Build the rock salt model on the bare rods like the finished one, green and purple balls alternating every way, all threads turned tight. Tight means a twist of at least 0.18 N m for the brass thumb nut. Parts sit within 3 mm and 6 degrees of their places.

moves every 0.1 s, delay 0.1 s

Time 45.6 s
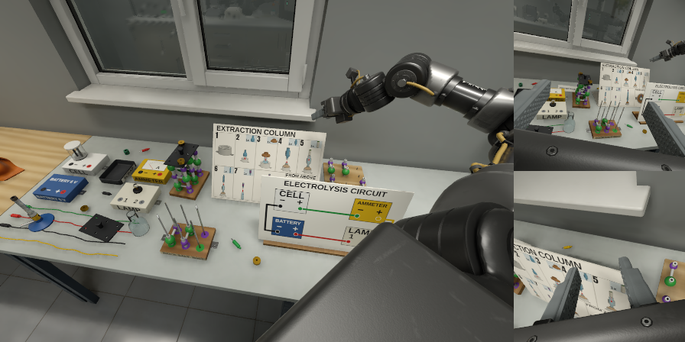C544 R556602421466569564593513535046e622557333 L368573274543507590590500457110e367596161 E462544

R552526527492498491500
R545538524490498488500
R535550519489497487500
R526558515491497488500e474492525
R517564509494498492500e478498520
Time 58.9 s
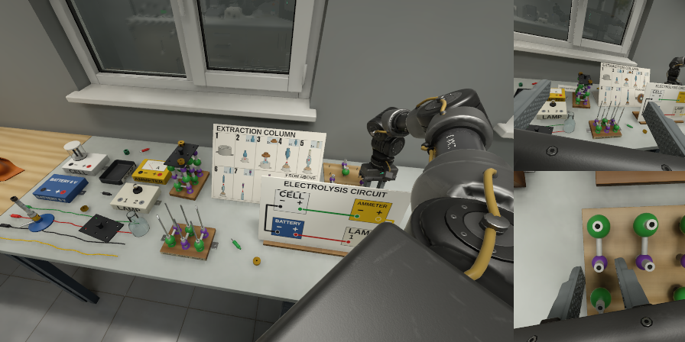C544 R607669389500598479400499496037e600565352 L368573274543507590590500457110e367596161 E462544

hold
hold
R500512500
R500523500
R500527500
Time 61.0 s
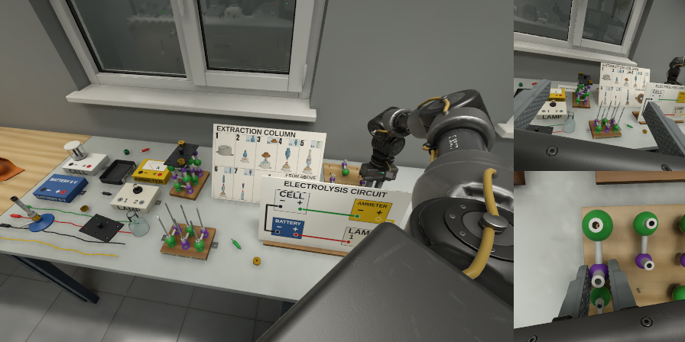C544 R607666389500598481400499495021e601565351 L368573274543507590590500457110e367596161 E462544

R463447505517485514500
R457450505520484517500
R453451505523483518500
R450452505524482518500
R448455503524481516500
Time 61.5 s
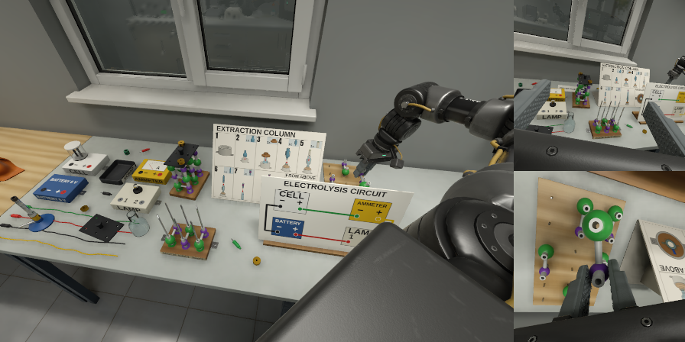C544 R587640392477597510408481465021e623558332 L368573274543507590590500457110e367596161 E462544

R446457502524479514500e517509472
R444460499522477511500e509509484
R442464497520475508500e502506496
R439467496519472506500
R438472495517470504500
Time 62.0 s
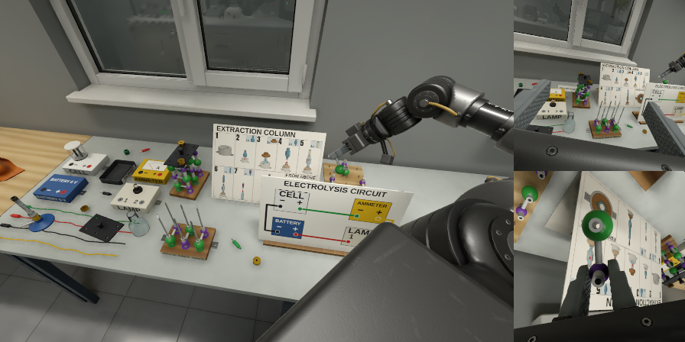C544 R557618392449580530437489423021e630561322 L368573274543507590590500457110e367596161 E462544

R436476494515469502500
R436479493514469502500
R435482493513469501500
R436485493512469501500
R435490491512468499500
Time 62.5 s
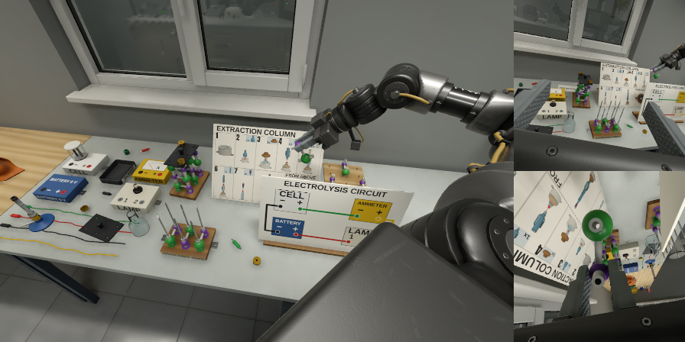C544 R528609389435573518482508402021e622556333 L368573274543507590590500457110e367596161 E462544

R435494489511468497500e455482542
R434497487511468495500e447477542
R436500485511469493500e438478540
R438503482512470491500e432480536
R438507478513470489500e426479532
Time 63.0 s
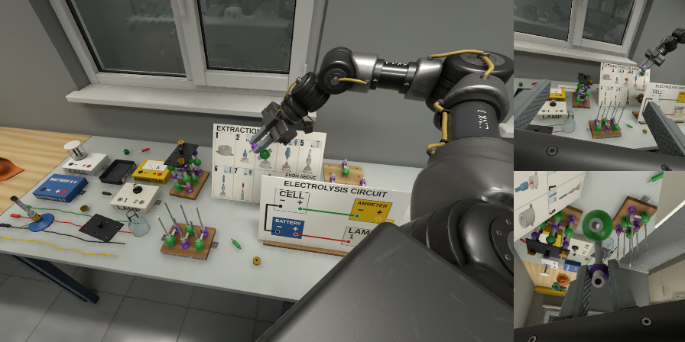C544 R495607382437577496538526411021e597547354 L368573274543507590590500457110e367596161 E462544

R440511476514472487500e419475525
R442514474515473485500
R444516472516475483500
R445520471517476482500
R447523470517477481500
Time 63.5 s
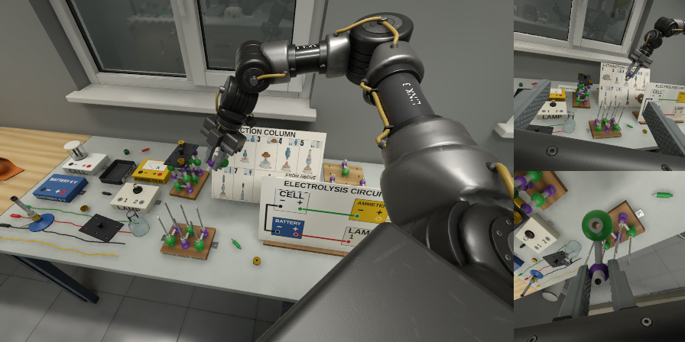C544 R462615368466594493583527451021e546534366 L368573274543507590590500457110e367596161 E462544

R449524470518477481500
R449525470519478481500e393490464
R449525469518478482500
R452523471515481485500
R458522474511484489500
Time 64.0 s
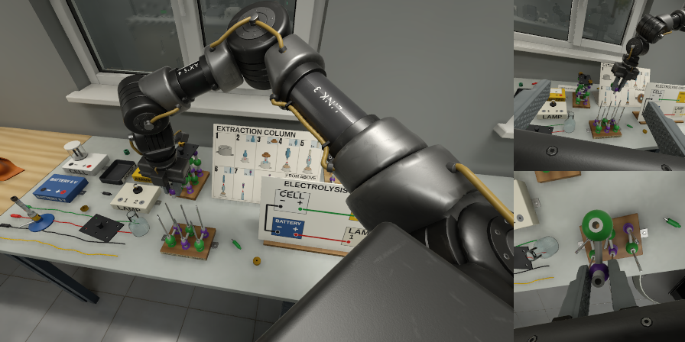C544 R437627354496599515600505492021e495532348 L368573274543507590590500457110e367596161 E462544

R471519482507489494500
R484515490503493498500
R495508497
hold
hold
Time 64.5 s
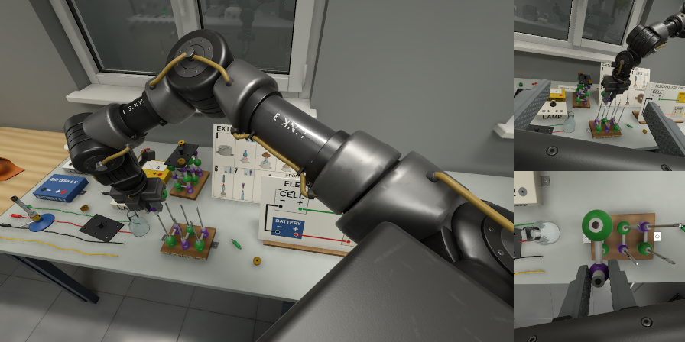C544 R428634348500598521600500504021e482537339 L368573274543507590590500457110e367596161 E462544

hold
hold
hold
R501504499
R501509499499501500500
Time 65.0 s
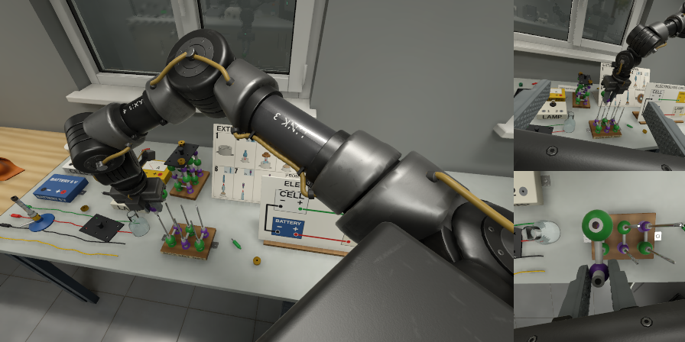C544 R428634348499598521600500504021e483537339 L368573274543507590590500457110e367596161 E462544

R500512499
R500513499
R500518499
R500523500
R501529500504500500500
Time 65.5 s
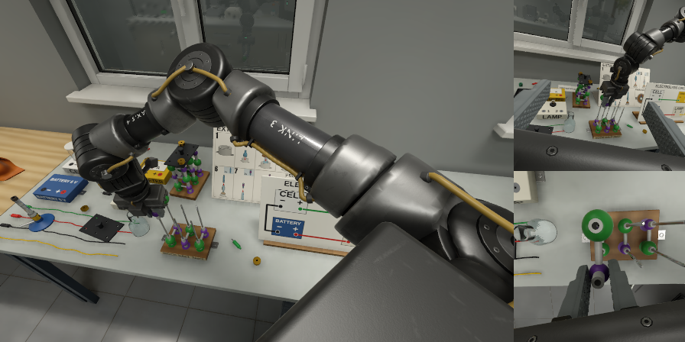C544 R428642348500598520600500503022e481543339 L368573274543507590590500457110e367596161 E462544

R500535501509500501500
R500531501516500501500e485526486
R500526501521500501500e484532483 Le500500500
R500523500520500501500e485535482
R500526499515500500500
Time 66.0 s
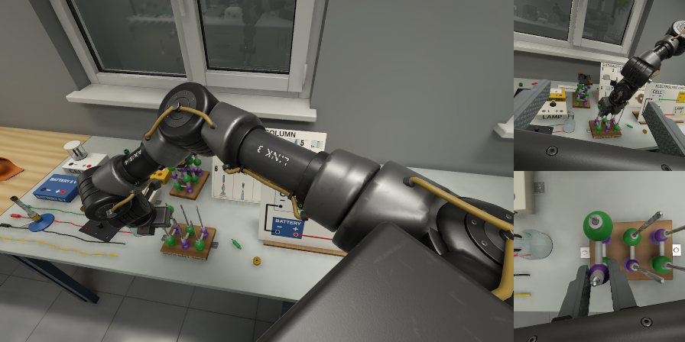C544 R428656349499589545600500503021e475558333 L368573274543507590590500457110e367596161 E462544

R500525499508500500500
R500521499503500500510e498522494
R500512499
hold
hold
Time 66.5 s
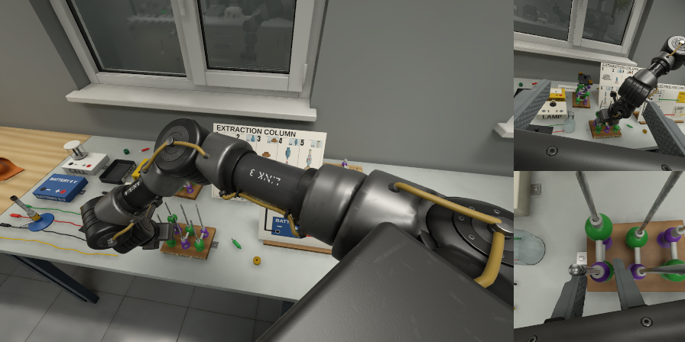C544 R428664348499586552600500503031e473566328 L368573274543507590590500457110e367596161 E462544

hold
hold
R500487501
R500471500
R501451500
R502439501e506452509
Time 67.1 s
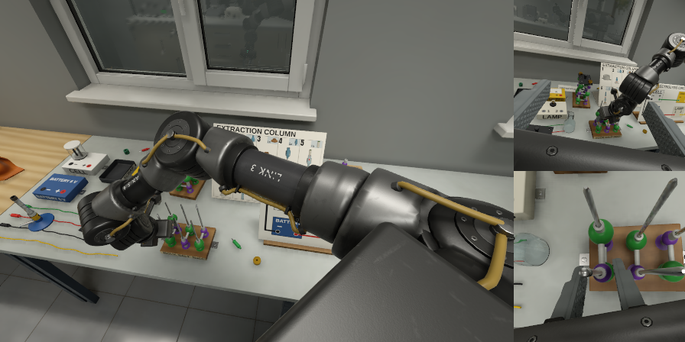C544 R428657348499586551600500503031e474559331 L368573274543507590590500457110e367596161 E462544

R507434503501499501500e508440507
R515438507502499503514e516438510
R531448515505496507500e529437517
R545458524508494511500e541446525
R555466529509493513500e551457531
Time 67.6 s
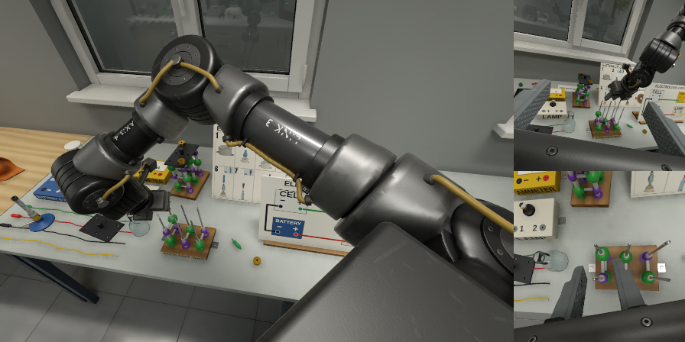C544 R437628353490582556599507507044e485529339 L368573274543507590590500457110e368596161 E462544

R557469531509493513500
R556473531509494511500
R556476530508496508500
R557479530506499504500
R560483531505501502500
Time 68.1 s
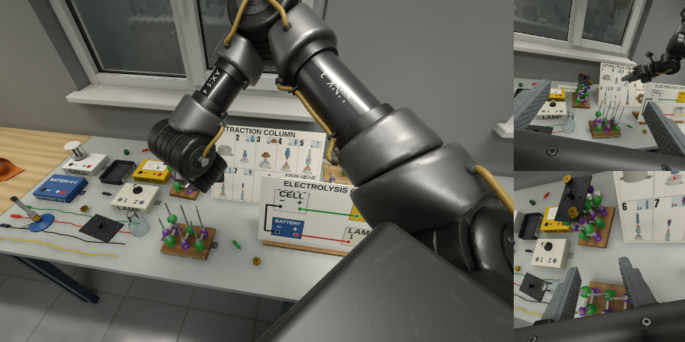C544 R465613368469569565595524519045e515518354 L368573274543507590590500457110e367596161 E462544

R562489530503503499500
R565494529502504497500
R565498526502505497500
R565502523502505497500
R566504521501504497500
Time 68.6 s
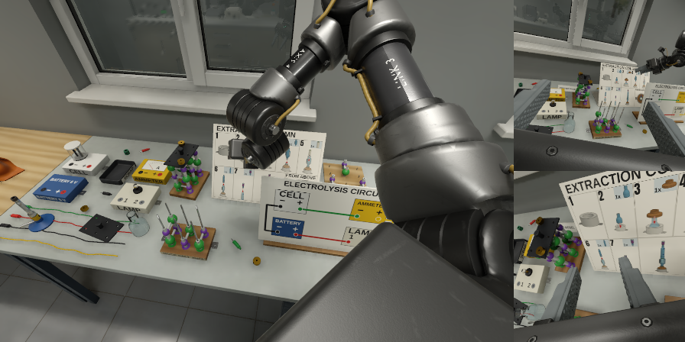C544 R496609382475567570597521515045e553521362 L368573273543507590590500457110e367596161 E462544

R567506518500503498500e602531491
R567507516500502500500e611541477
R567509513499502501500e612554462
R567510512498503500500e603569449
R566512510496504499500e583568443
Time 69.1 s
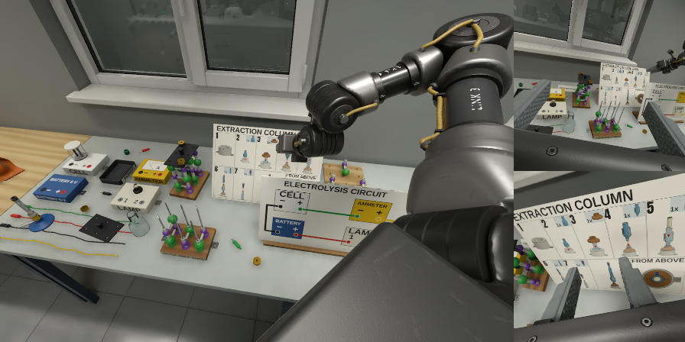C544 R526612390479567571598519511045e596537353 L368573273543507590590500457110e367596161 E462544

R569515511494507497500e561553447
R568517511493509496500e540533456
R566522511491513495500
R564529511490517494500
R560535511491520494500
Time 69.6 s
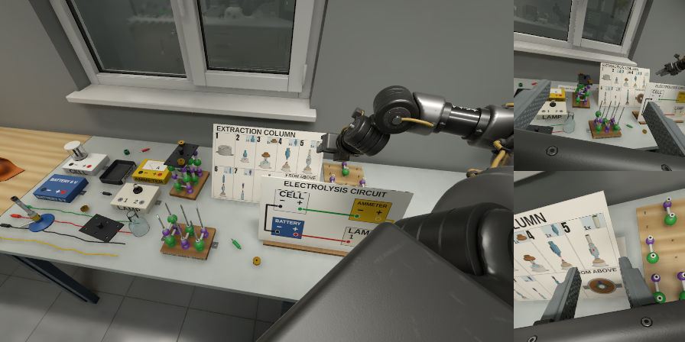C544 R560620395491575565599515496045e624560330 L368573274543507590590500457110e367596161 E462544

R557541510492522495500
R553545508493522496500
R551548507494522497500
R548550507495521497500
R546551508495520498500
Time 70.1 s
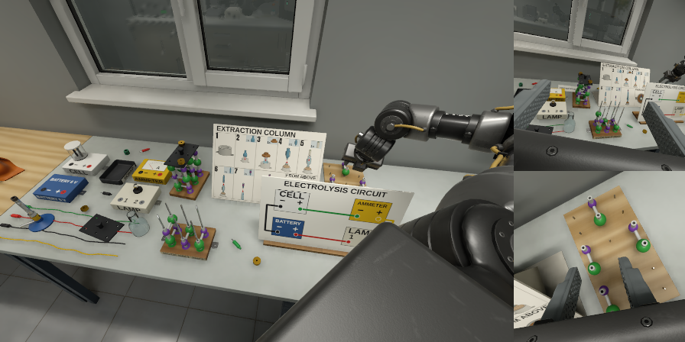C544 R589641400518584552591505459045e624560331 L368573274543507590590500457110e367596161 E462544

R543550508497517499500
R539547508498515499500e480506521 Le500500500
R527538505499509499500e483510516
R515530502499505500500e486511512
R506517501500502500500
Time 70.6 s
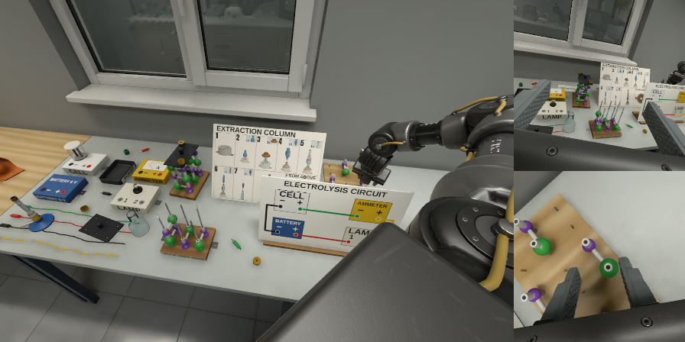C544 R610666403533586539576500435045e613562342 L368573274543507590590500457110e367596161 E462544

hold
hold
hold
hold
R500512500
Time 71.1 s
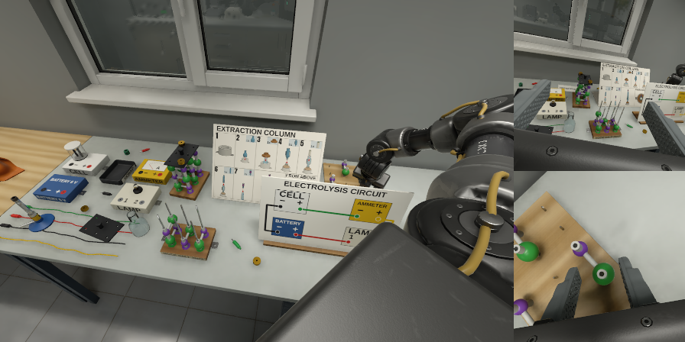C544 R611669404534586539576500435045e613562343 L368573274543507590590500457110e367596161 E462544

R499523499
R499527499
R499523500
R500513500
R500505499
